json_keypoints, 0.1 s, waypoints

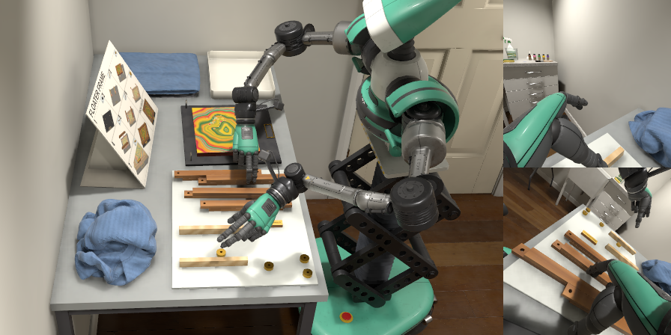R 440 -18 48, -1 0 -100, 4 100 0, 96, tips 15 -8 124, 24 103 125, 6 105 125, -10 41 66, -22 39 59. L 550 354 152, 74 -1 -67, -28 -91 -30, 96, tips 15 12 123, 24 -106 124, 6 -106 126, -10 -40 67, -21 -39 59. Base. Camera 721 1500 1300, -14 -76 -63, -99 13 7
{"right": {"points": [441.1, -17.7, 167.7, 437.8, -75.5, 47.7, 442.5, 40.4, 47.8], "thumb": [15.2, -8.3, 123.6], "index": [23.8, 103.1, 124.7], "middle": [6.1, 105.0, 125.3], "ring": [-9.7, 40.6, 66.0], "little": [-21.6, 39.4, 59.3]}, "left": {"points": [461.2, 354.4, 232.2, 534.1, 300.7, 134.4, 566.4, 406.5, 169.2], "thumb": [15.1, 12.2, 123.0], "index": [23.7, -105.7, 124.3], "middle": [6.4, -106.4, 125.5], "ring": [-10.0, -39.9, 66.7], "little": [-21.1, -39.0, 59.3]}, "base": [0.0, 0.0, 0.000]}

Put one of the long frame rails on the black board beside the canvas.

{"right": {"points": [489.5, 54.3, 181.2, 476.6, 22.0, 61.7, 480.3, 88.0, 61.8], "thumb": [15.3, 20.3, 124.1], "index": [23.7, 76.3, 125.3], "middle": [6.0, 81.1, 125.3], "ring": [-9.7, 40.7, 66.2], "little": [-21.5, 39.4, 59.3]}, "left": {"points": [461.0, 354.9, 231.7, 533.9, 300.8, 134.3, 566.3, 406.3, 168.4], "thumb": [15.0, 12.0, 123.1], "index": [24.2, -105.6, 124.3], "middle": [6.4, -106.5, 125.5], "ring": [-10.2, -40.2, 66.5], "little": [-21.0, -38.8, 59.9]}, "base": [0.1, -0.3, 0.000]}
